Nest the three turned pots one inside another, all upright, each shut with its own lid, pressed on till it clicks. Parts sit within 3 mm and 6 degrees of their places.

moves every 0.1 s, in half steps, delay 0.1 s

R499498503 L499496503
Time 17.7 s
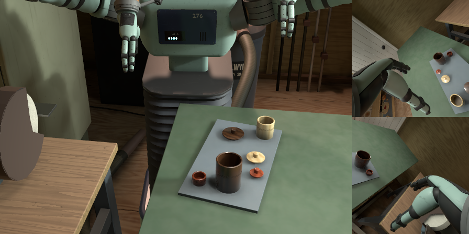C532 R472625511500600500494500400081t513490603i518589604m503590605e402590559 L566608520500600500507500600081t513510603i518411604m503410605e630597568

Rm500499500
Ri498500500m500484499
Ri496500500m500463488
Ri496500500m501452468
Ri497500500m502462463
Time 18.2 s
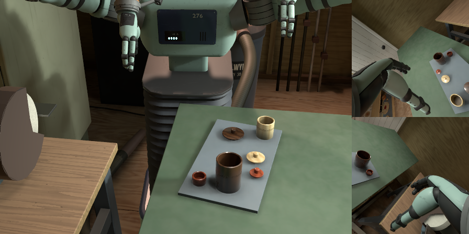C532 R472626511500600500494500400074t513490603i515589604m503564600e402590559 L566608520500600500507500600081t513510603i518411604m503410605e630597568

Rm502482471
hold
Rm500498494
Rm500500496
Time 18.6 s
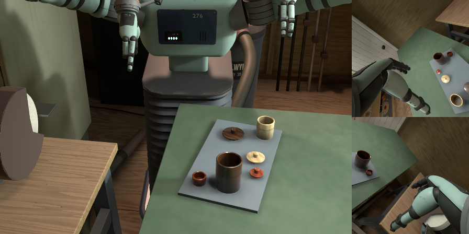C532 R472626511500600500494500400061t513490603i513589604m505537566e402590559 L566608520500600500507500600081t513510603i518411604m503410605e630597568

R512500497t500506501i499495501 L499498503
R533506488500496500500t500511501i499489501 L502498503
R558522479500494500500t500512501i500488501 L506498501
R574538470500494500500t500513500i500487500 L506496501
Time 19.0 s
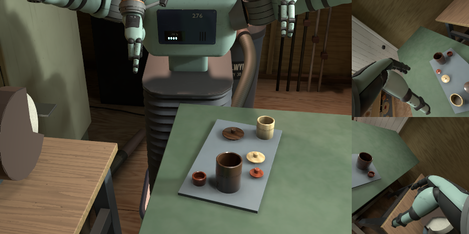C532 R477627509500600500495500400049t513497604i512581605m505537563e405590556 L567608520500600500507500600081t513510603i518411604m503410605e630597569

R582548468499492498500t500512500i500488500 L506496501
R583554469497492499500t500512500i500488500 L506498501
R583556469497492499500t500513500i500488500 L504498502
R583556469499492498500t500511500i500488500 L503496505
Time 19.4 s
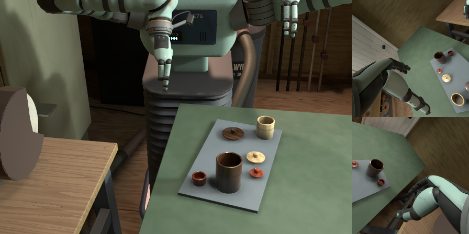C532 R495638501499600501501501400028t513511605i513566605m505537563e420594544 L568608520500600500507500600081t513510603i518411604m503410605e631597570

R582558468499492498500t500509500i500495500 L504496502
R580560469499492498500t500502500i500495500e573554466 L504496502
R580560469496492498500t500503500i500498500 L504496502
R580560469496492498500t500502499i500496499 L502496503
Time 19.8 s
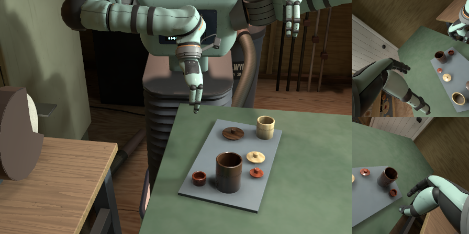C532 R513652494499600501506501400015t513520605i513558605m505537563e437602536 L569608520500600500507500600081t513510603i518411604m503410605e632597571

R580560469499490498500t501511497i502488497m500500498 L502496503
R580562469499490498500t500502500i500497500m500500499 L504496502
R578562470496492498500t500507499i501494499m500500498 L504496502
R577564471496492498500t499496501i499506501m500500501 L504496502
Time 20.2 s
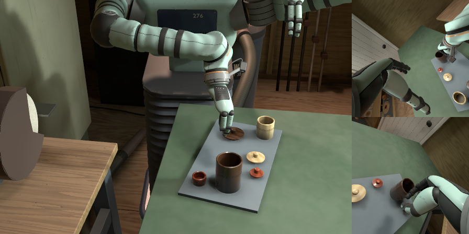C532 R531666486499600501513502401006t513525603i514551604m505537561e455613533 L571608520500600500507500600081t513510603i518411604m503410605e632597572

R572562472496492498500i499505501e589548516
R565558474498494497500
R552548480498494497500
R534538490
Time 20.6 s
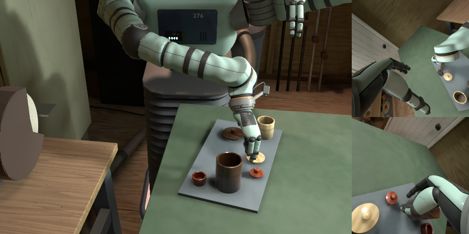C532 R547680480500600501518501402011t512523604i513556605m505537562e474623536 L571608519500600500507500600081t513510603i518411604m503410605e632597573

R516524495497498499500
R504508499497498499500
hold
hold
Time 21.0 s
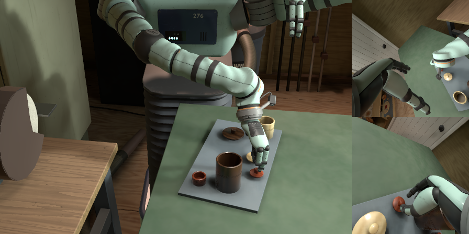C532 R550684478500600500519500402012t512522604i513556605m505537562e481628539 L571608519500600500507500600081t513510603i518411604m503410605e632597573

hold
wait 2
R496492505 L496494505
hold
hold
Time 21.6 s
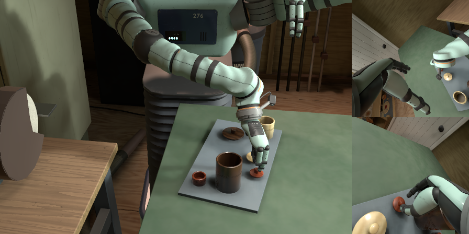C532 R550684479500600500520500402012t512522604i513556605m505537562e481628539 L571608520500600500507500600081t513510603i518411604m503410605e632597573

hold
R497508502
R497518502e511506505
R498516504e511502505
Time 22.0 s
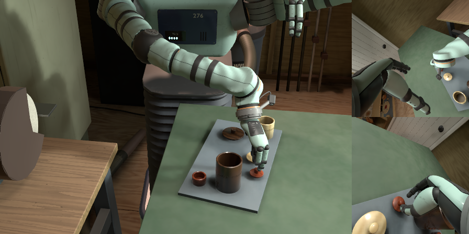C532 R550685479500600500520500402012t512522604i513556605m505537562e481629539 L571608520500600500507500600081t513510603i518411604m503410605e632597573

R499510503e511504505
hold
hold
hold
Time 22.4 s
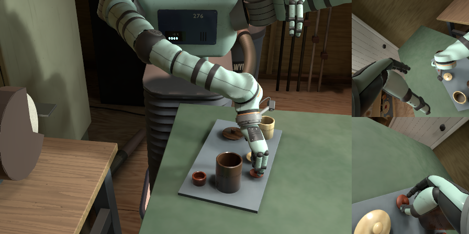C532 R550688479500600500520500402012t512522604i513556605m505537562e482629539 L571608520500600500507500600081t513510603i518411604m503410605e632597573

hold
Rt500504500i500495500
hold
Ri500494500
Rt500503501i501494500
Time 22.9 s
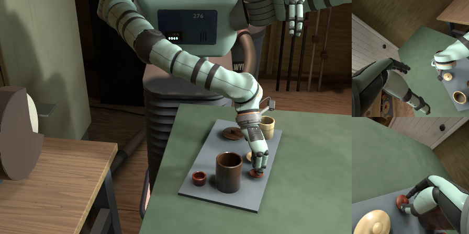C532 R550688478500600500520500402007t513525604i513552606m505537562e482629539 L571608520500600500507500600081t513510603i518411604m503410605e632597573

Rt500503501i501494500
Rt500502500i500498500
Rt501504498i501495498
Rt501508497i501492497m500500497
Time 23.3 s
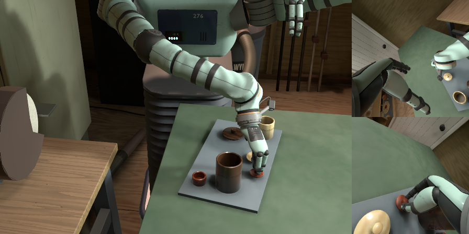C532 R550688478500600500520500402005t512526605i513550606m505537562e482629539 L571608520500600500507500600081t513510603i518411604m503410605e632597573

R495484503t501509497i502491496
R495456503i502491497
R489430502m500500497
R478410500i501491497
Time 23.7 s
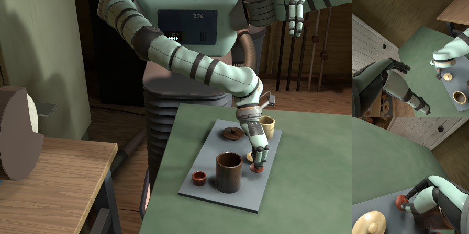C532 R550682478500600500520500402003t513527604i514548605m505537560e481626539 L571608520500600500507500600081t513510603i518411604m503410605e632597573

R463402498m500500497
R443408494
R426426489
R407448487t501509497m500500498
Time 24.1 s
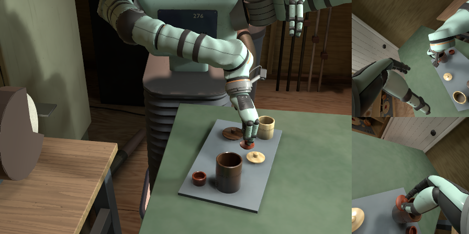C532 R541663477500600499520499402003t512527604i514548605m505537557e471612535 L571608520500600500507500600081t513510603i518411604m503410605e632597573

R399482485e410494487
R399518485
R415546487t502509498m500500498
R437564491
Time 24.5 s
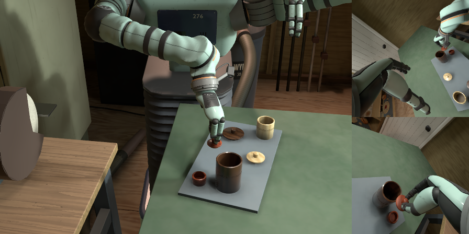C532 R520662473500600499520499402003t512527604i514548605m506537555e451609533 L571608520500600500507500600081t513510603i518411604m503410605e632597573

R462564496
R481554500
R494534502
R497512502
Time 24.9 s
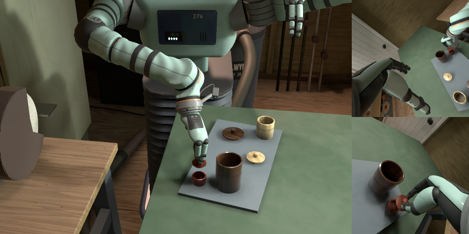C532 R513676472500600500520500402003t513527604i514548605m506537553e444616532 L571608520500600500507500600081t513510603i518411604m503410605e632597573

hold
hold
hold
R498510501
R499524498
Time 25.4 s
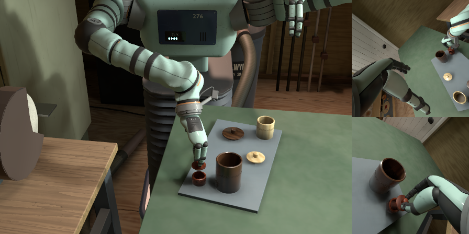C532 R513677472500600500520500402003t513527604i514548605m506537553e444618532 L571608520500600500507500600081t513510603i518411604m503410605e632597573

R499526498
R498520501
R498516504
R498514504
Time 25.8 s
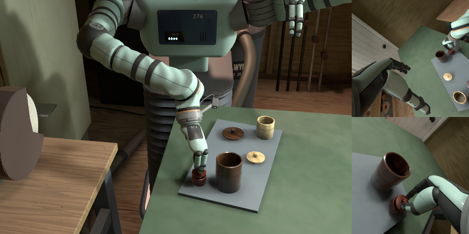C532 R513682472500600500520500402003t513527604i514548605m506537553e445621532 L571608520500600500507500600081t513510603i518411604m503410605e632597573

R499510503
R498508501
R497510502
R497510502
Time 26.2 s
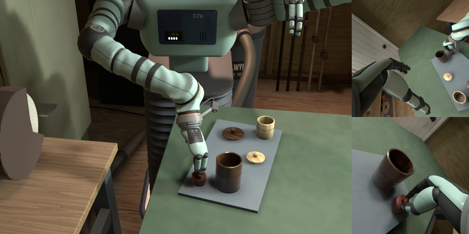C532 R513685472500600500520500402003t513527604i514548605m506537553e445623532 L571608520500600500507500600081t513510603i518411604m503410605e632597573

hold
Ri501492498m500501499
hold
hold
Re500524500
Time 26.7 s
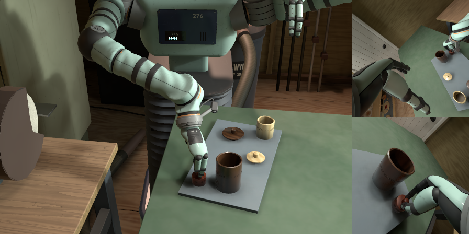C532 R513685472500600500520500402003t513527604i514548605m506538553e445623532 L571608520500600500507500600081t513510603i518411604m503410605e632597573

Re497542502
R497510502e496550505
R497508502e498548504
R497494502e498518501
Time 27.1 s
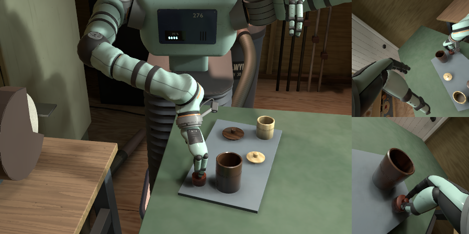C532 R513685472500600500520500402004t513526604i513547605m506538552e444629533 L571608520500600500507500600081t513510603i518411604m503410605e632597573

R497476502e501482497
R501446504
R504418509
R514406522
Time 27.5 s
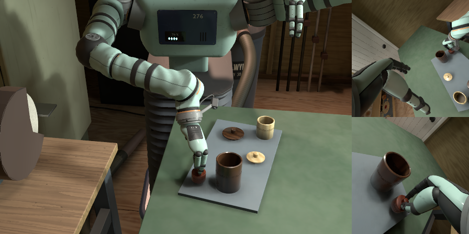C532 R513680472500600500519500402004t513527604i513548606m506538552e443627532 L571608519500600500507500600081t513510603i518411604m503410605e632597573

R526406533
R541418545
R551432555
R560452566
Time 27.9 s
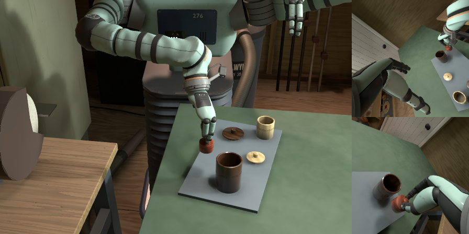C532 R519661478500600500520500402004t513527604i513548606m506538552e446614533 L571608520500600500507500600081t513510603i518411604m503410605e632597573

R567470573
R569484576e553490504
R571496578
R569508576
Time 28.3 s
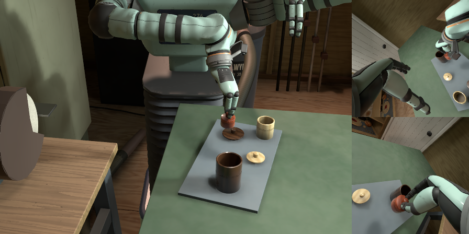C532 R534654493500600500519500402004t513527604i513548606m506538552e455607534 L571608520500600500507500600081t513510603i518411604m503410605e632597573

R568516575
R567524576e567522511
R564528573
R560532566
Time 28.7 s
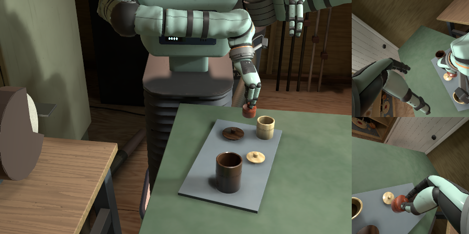C532 R549658510500600500519500402004t513527604i513548606m506538552e470608536 L571608520500600500507500600081t513510603i518411604m503410605e632597573

R553534559
R539532544
R523526528e527532508
R510514515e511528502
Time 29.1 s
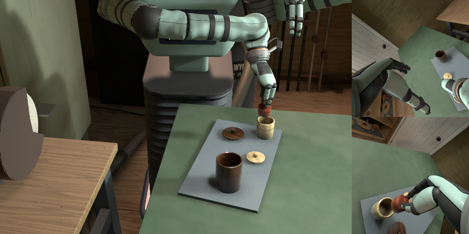C532 R561665522500600500519500402004t513527604i513548606m506538552e482612540 L571608520500600500507500600081t513510603i518411604m503410605e632597573

hold
R498498504
hold
hold
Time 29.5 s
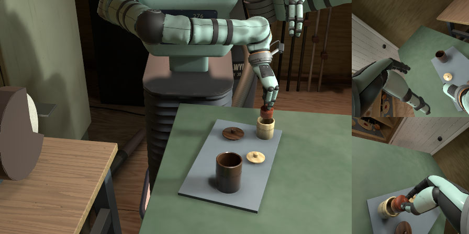C532 R563668523500600500519500402004t513527604i513548606m506538552e483615540 L571608520500600500507500600081t513510603i518411604m503410605e632597572

R497506502499500498500
R497518502496500498500t500509497e500506500
R497524502e504500502
R497526502497500499500e507500503
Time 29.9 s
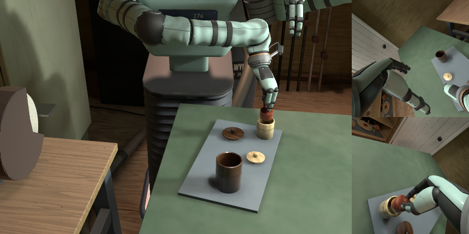C532 R563670523501600499519499402004t513527604i513548606m506538552e483615540 L571608520500600500507500600081t513510603i518411604m503410605e632597573

R498528501e507506503
R499528503e506518501
R499522503e502526499
R498516501e502524499
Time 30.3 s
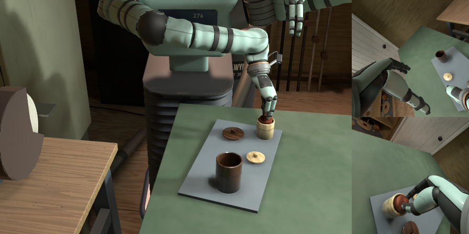C532 R563677523501600498520498402004t513527604i513548606m506538552e484616540 L571608520500600500507500600081t513510603i518411604m503410605e632597573

R498508501e500516500
R498504504
hold
hold
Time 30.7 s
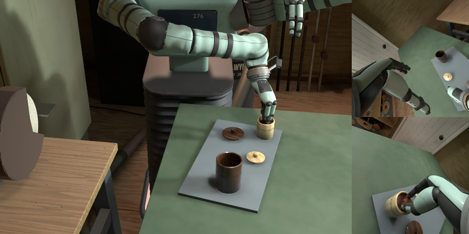C532 R563680523501600498519498402004t513527604i513548606m506538552e484620540 L571608520500600500507500600081t513510603i518411604m503410605e632597573

hold
Rt500498500i500502500
Rt500497501
Rt500497501i500502500
Ri499503500
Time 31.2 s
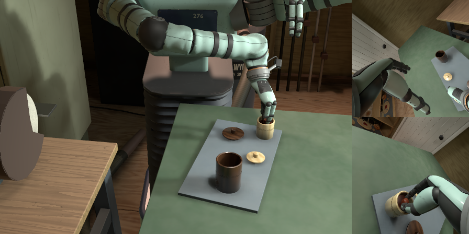C532 R563680524501600498519498402006t512525604i513550606m506538553e484620540 L571608520500600500507500600081t513510603i518411604m503410605e632597573

Rt500501500i500501500
Ri501501500
hold
Ri501501500
Ri501502500
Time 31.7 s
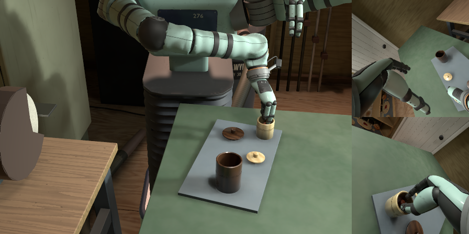C532 R563680524501600498519498402007t512525605i514551606m506538552e484620540 L571608520500600500507500600081t513510603i518411604m503410605e632597573

hold
Ri501501500
Ri501501500
R498494501i501501500
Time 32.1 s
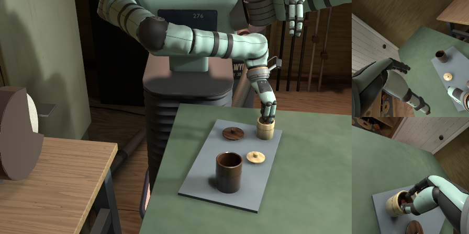C532 R563680524501600498519498402008t512525605i515553606m506538552e484620540 L571608520500600500507500600081t513510603i518411604m503410605e632597573

R498478501i501500500
R496462498i501500500e498470501
R487466473i501500500e489462498
R475478444i501500500e481470493
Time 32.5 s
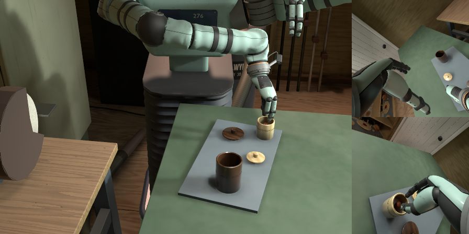C532 R563675522501600498520497402008t512525605i516553606m506538552e484616540 L571608520500600500507500600081t513510603i518411604m503410605e632597573

R468498423503500501500
R464516413i501500500
R466530419
R470534433500500500500
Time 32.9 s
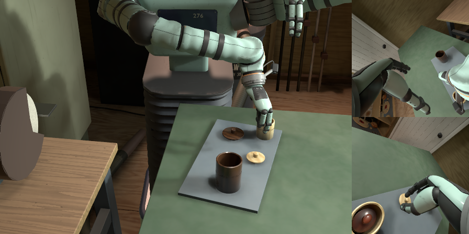C532 R556677505500600499519499402008t512525605i517553606m506538552e479615538 L571608520500600500507500600081t513510603i518411604m503410605e632597573

R479532454501500502500
R488528474
R493514490
hold
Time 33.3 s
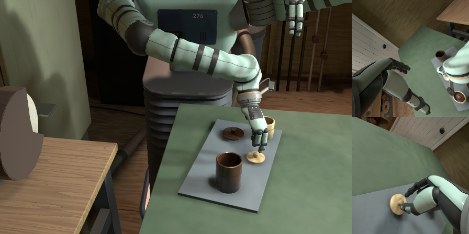C532 R552684496499600500519501402008t512525605i518553606m506538552e477621537 L571608520500600500507500600081t513510603i518411604m503410605e632597573

hold
hold
R498508501t500497500i496504500m500499510
R498518501
R499516503
